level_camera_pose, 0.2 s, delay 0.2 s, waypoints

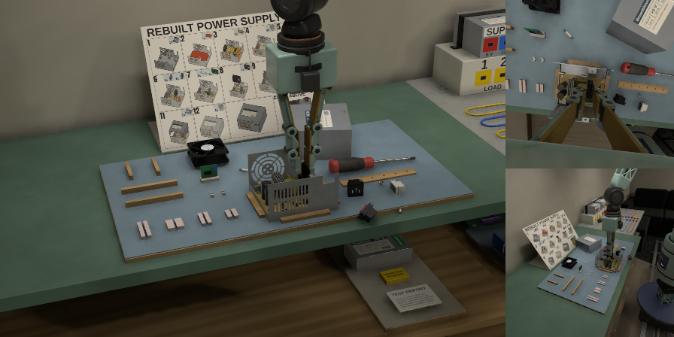R 77 720 1421, 1 100 0, 96 -1 28, 15. Base. Camera 816, -2 46 89, 100 3 0
R519680605501600500596499528015 B500500500

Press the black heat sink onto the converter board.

R519681605501600500596499528009
